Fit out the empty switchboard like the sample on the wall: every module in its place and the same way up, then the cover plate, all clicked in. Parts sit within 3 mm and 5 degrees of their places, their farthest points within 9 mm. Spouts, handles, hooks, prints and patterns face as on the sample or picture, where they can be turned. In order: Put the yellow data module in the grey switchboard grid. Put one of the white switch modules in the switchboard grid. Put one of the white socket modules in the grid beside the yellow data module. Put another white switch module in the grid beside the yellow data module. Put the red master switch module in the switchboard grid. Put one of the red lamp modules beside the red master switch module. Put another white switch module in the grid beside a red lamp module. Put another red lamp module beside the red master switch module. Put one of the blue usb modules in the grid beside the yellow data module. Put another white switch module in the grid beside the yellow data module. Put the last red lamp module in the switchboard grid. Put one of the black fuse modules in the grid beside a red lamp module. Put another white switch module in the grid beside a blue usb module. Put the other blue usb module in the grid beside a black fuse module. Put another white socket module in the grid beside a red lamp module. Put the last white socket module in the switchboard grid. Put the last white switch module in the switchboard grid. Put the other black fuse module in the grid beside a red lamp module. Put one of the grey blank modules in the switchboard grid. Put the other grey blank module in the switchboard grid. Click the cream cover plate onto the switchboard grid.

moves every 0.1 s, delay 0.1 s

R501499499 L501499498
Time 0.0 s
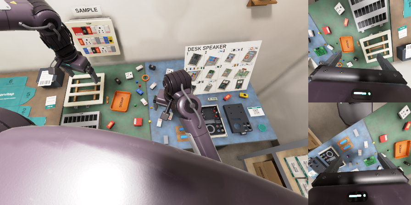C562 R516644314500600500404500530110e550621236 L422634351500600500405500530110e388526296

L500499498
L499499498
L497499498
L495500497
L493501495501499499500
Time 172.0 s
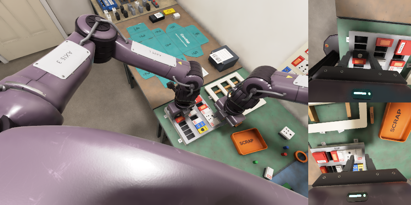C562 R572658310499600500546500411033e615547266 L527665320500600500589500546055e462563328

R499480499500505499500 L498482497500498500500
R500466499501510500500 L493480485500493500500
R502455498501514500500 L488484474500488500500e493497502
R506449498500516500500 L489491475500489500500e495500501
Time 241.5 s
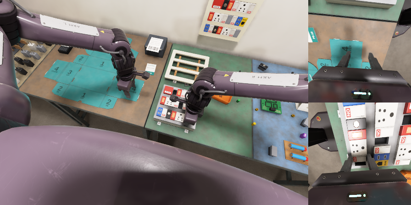C562 R539667315500600500528500596044e594557286 L470658349500600500471500404055e414546324

R502503498
R502497498
R501496498
hold
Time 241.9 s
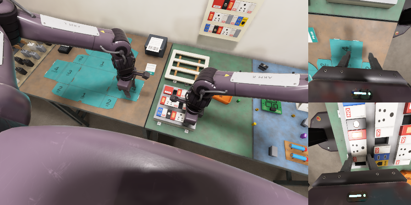C562 R539666315500600500528500596044e594557286 L470658349500600500471500404055e414546323

R501495498
hold
R501496498500500500512
hold
hold
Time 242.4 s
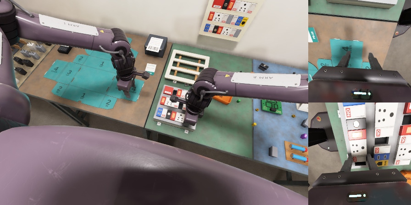C563 R539666314500600500528500596044e594557285 L470657348500600500471500404055e413546322

hold
hold
hold
hold
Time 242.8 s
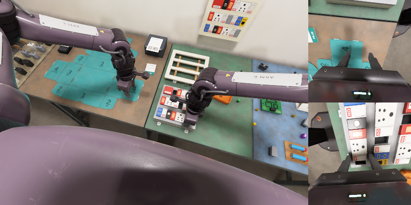C562 R539665314500600500528500596056e594557285 L470657348500600500471500404055e413546323

hold
hold
hold
hold
hold
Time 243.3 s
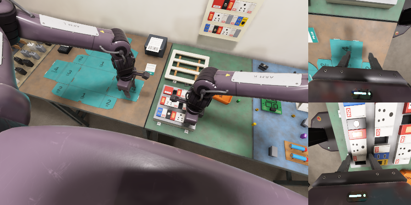C563 R539665314500600500528500596056e594557285 L470658348500600500471500404055e414546323

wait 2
R500492498 L498497504500498500500
R501484501500498500500 L496495511500495500500
R504481514500492500500 L492495523500492500500
R508483528500487500500 L488497533500489500500
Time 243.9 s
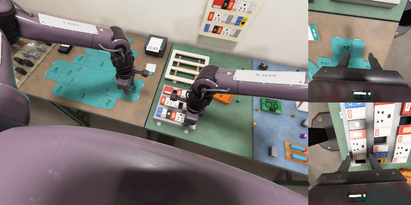C563 R539663314500600500528500596056e595555285 L469657350500600500474500404055e413546323

R509489537500486500500 L486500536500489500500
R509495538500487500500 L487501532500490500500
R507499528500490500500 L492501522501492500500
R505499515501494500500 L496502511501493500500
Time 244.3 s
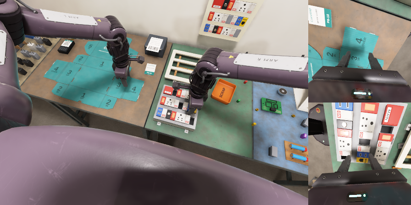C563 R542657327500600500510500599056e591550288 L464657364500600500489500401055e416547324

R503499505 L499501502500484500500
L500499499500471500500
L500499499501460500500
L500499499501452500500e500507500
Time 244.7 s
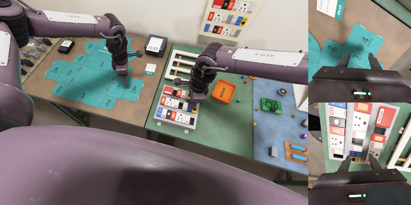C563 R543657334500600500502500600056e589550289 L462657369501600500510500401055e416549324

L500499499500449500500
L501499499500449500500
L501499498500449500500
L500499498500449500500
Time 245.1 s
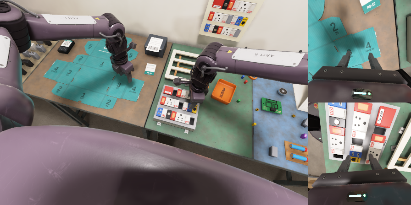C563 R543657334500600500502500600056e589550289 L462657369500600500580500440055e415552323

L500499498500449500500
L501499498500449500500
L501499499500449500500
L501499499500449500500e502505500
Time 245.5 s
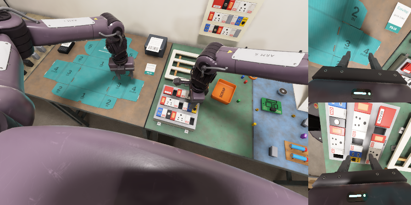C563 R543657334500600500502500600056e589550289 L462657369500600500599500513055e413557322

L500499498500448500500
L500499499500448500500
R501499499 L500499498500449500500
L500499498500449500500
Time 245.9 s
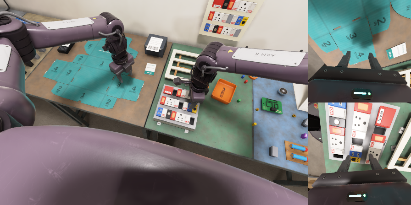C563 R543657334500600500502500600056e589549289 L462657369500600500560500580055e413559321

L501499499500449500500
L501499499500449500500
L501499498500449500500e503505500
L501499498500449500500
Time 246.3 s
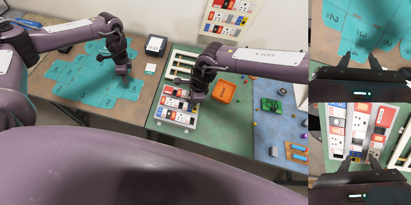C563 R544657334500600500502500600056e589549289 L462657369500600500497500600055e412563320

L501499499500449500500
L500499498500449500500
L500499498500449500500e503502501
L500499499500450500500
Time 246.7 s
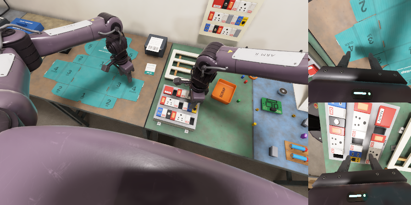C563 R544657334500600500502500600056e589550289 L462657369500600500427500569055e412566319

L501498499500460500500e503500501
L501499498500473500500
L501499499501486500500
hold
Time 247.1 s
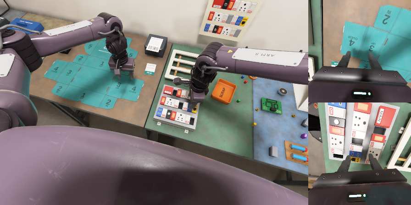C563 R544657334500600500502500600056e589550289 L462657369500600500400500506055e412566319

hold
hold
B502499497
B509494487
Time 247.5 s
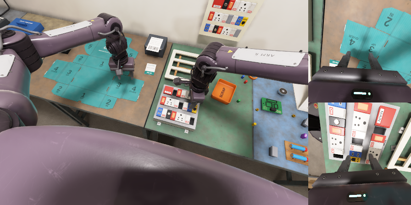C563 R544657334500600500502500600056e589550289 L462657369500600500400500502055e412566319

B518488474
B526482461
B532477451
B537473443
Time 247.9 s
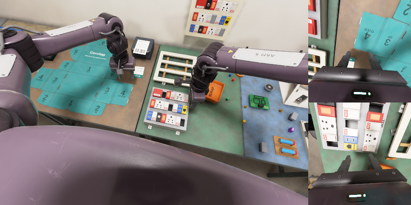C562 R545657335501600501502499600056e591550290 L463657370500600501400500502055e415567321

L501498498 B540471440
B539472440
B536474444
B532477450
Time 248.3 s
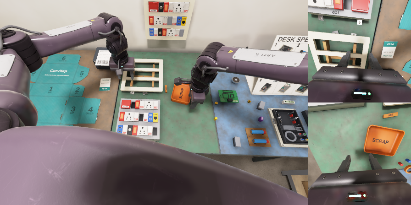C563 R543657333500600500503500600056e585550288 L462657369500600500400500502055e407566315

B527481459
B519487471
B510493485
B504498493
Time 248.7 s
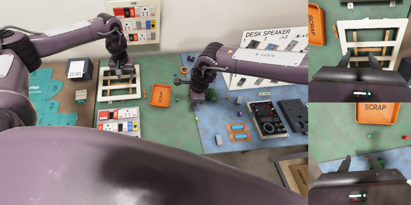C563 R543657333500600500502500600056e587549288 L461657368499600500400499502055e409566317

L496499497500500499500 B507499491
B515497481
B524495471
L507501504 B532493462
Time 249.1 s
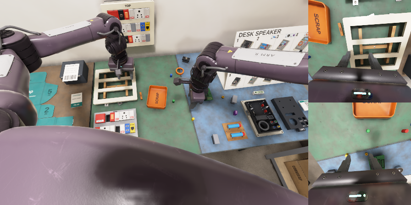C562 R544656335501600501502499600056e590550291 L463657370501600501400501502055e412567319

B537492455
B540491450
B542490448
B542490448
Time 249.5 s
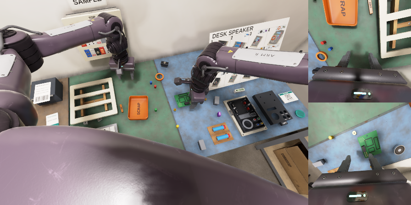C563 R544657334500600500503500600056e586550288 L462657369500600500400500502055e409566315

B539491450
B536492454
B532492460
B525494468
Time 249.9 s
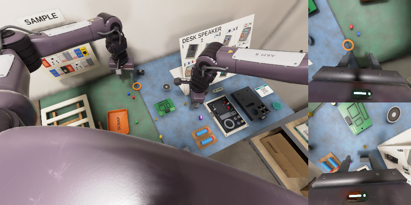C563 R543657334500600500502500600056e587550288 L462657369500600500400500502055e409566315

B518496478
B510498488
hold
hold
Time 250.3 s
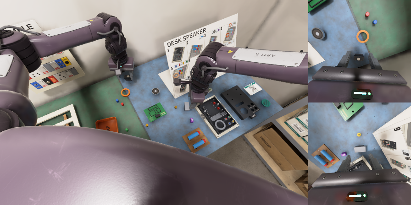C563 R543657333500600500502500600056e588549288 L461657368500600500400500502055e410566318

hold
hold
hold
hold
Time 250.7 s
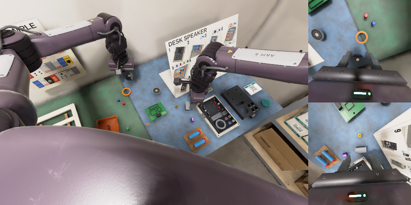C562 R544657334500600500503500600056e590550289 L462657369500600500400500502055e412566319

hold
hold
hold
hold
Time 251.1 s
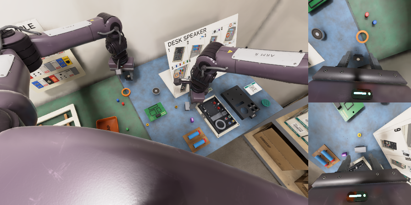C563 R543657334500600500502500600056e589550289 L462657369500600500400500502055e412566319

R499507499 L501491499e502493503
R497514500 L501480500e501484505
R496515500 L501465502e500474506
R496512500500499500500 L502456505e503470507
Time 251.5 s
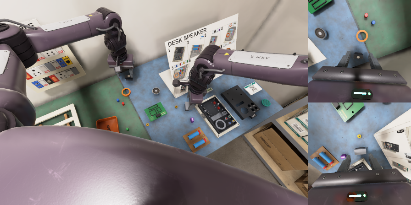C563 R542661334500600500503500600056e588552289 L462651369500600500400500502055e411563320

R498506499 L503465516e514472511
L503484526e525479514
L503514525e529491513
L502539515500499501500e528506510
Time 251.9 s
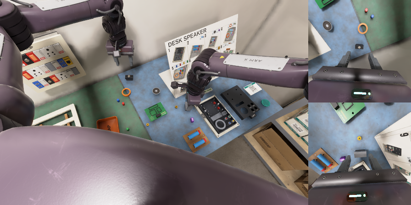C562 R542664335500600500502500600056e586554290 L463641379501600500400501502055e415551324

L501548506e524518507
L500544500e519521504
L500532497
L500519497
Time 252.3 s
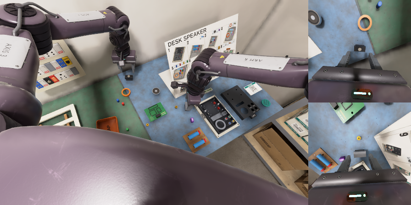C563 R541664334500600500502500600056e586554290 L463660381499600500400499501055e424556326

R501500498 L501508498
hold
L501499498
hold
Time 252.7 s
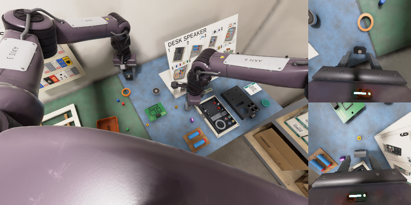C563 R542664334500600500502500600056e586554290 L463664381500600500400500501055e426559327

R500501498 L500500498
R501507499 L500507498
R502514500500500501500 L500514498500499500500
R501516500 L500516497
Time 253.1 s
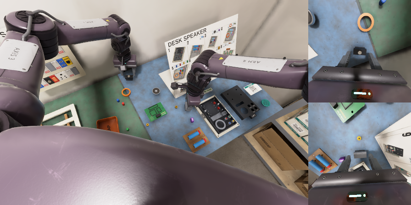C563 R542666335500600500502500600056e585555290 L463667381500600500400500501055e427560327

R501514499 L501513498
R501508499 L500507498
L500501498
hold
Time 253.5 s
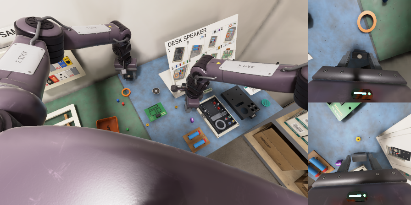C563 R542672335500600500502500600056e584559290 L463672381500600500400500500055e428563326

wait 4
L501498498
hold
hold
hold
R501500498500500500460 L500499498500500500460
R501500498500500500460 L500499498500500500460
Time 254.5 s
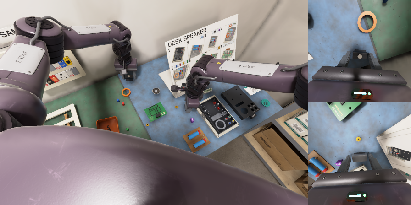C563 R542672335500600500502500600056e584559290 L463671381500600500400500500055e428563326

R501499498500500500460 L500499498500500500460
hold
R500499499 L501499498500500500460
R500499499500500500460 L501499498500500500490
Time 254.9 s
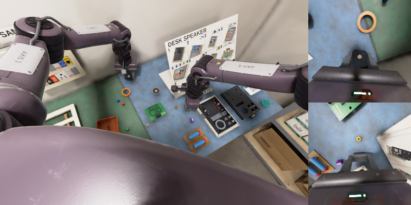C563 R542672335500600500502500600044e584559290 L463672381500600500400500500043e428563326

R500499499500500500490 L501499498500500500490
R501499499500500500490 L501499498500500500490
R501500498500500500490
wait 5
R500490499 L500491498
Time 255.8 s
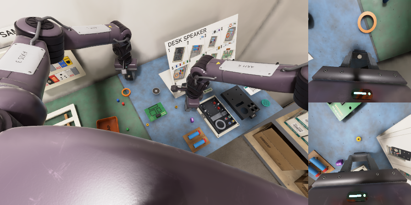C563 R542672335500600500502500600044e584559290 L463672381500600500400500500043e429563326

R501479498 L501480498500502500500
R501464493 L503467496500508500500
R502455484 L507459491500514500500
R503461468500501500500 L515461484500517500500e494477501
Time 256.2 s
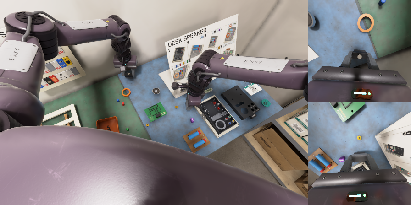C563 R542663333500600500502500600044e587553289 L464664380500600500400500506043e425559326

R504474454500502500500 L523470477500518500500
R505488450 L531480470500518500500
R505498453 L536488466500518500500
R503504465 L538495465500517500500
